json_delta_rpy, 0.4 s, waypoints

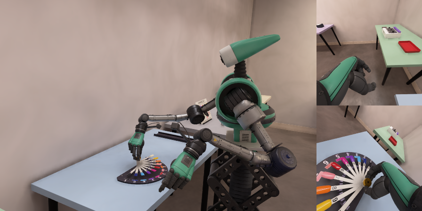R 534 58 78, 0 -2 -100, 5 100 -2, 20, tips 13 28 124, 24 63 125, 6 62 125, -10 43 57, -22 41 52. L 261 583 219, 54 1 -84, 5 -100 2, 21, tips 15 -22 124, 15 -72 125, 7 -44 74, -9 -40 66, -21 -39 60. Base. Camera 65 1428 677, 25 -95 -20, -96 -27 4

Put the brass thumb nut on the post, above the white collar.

{"right": {"position": {"x": 0.0, "y": 0.0, "z": -2.0}, "rotation": {"roll": 0.9, "pitch": -0.1, "yaw": -50.3}, "grip": 0.06, "thumb": {"thumb_x": 2.0, "thumb_y": 13.5, "thumb_z": -2.8}, "index": {"index_x": -1.1, "index_y": -5.0, "index_z": -1.5}, "middle": {"middle_x": -0.3, "middle_y": -8.0, "middle_z": -3.1}, "ring": {"ring_x": -0.1, "ring_y": 0.3, "ring_z": -0.3}, "little": {"little_x": 0.2, "little_y": 0.0, "little_z": -0.3}}, "left": {"position": {"x": 0.4, "y": -0.1, "z": -0.3}, "rotation": {"roll": 0.3, "pitch": 0.3, "yaw": 0.5}, "grip": 0.23, "thumb": {"thumb_x": 0.1, "thumb_y": 0.1, "thumb_z": 0.0}, "middle": {"middle_x": 0.0, "middle_y": -0.1, "middle_z": 0.2}, "ring": {"ring_x": 0.0, "ring_y": 0.0, "ring_z": 0.1}, "little": {"little_x": 0.2, "little_y": 0.0, "little_z": 0.0}}}
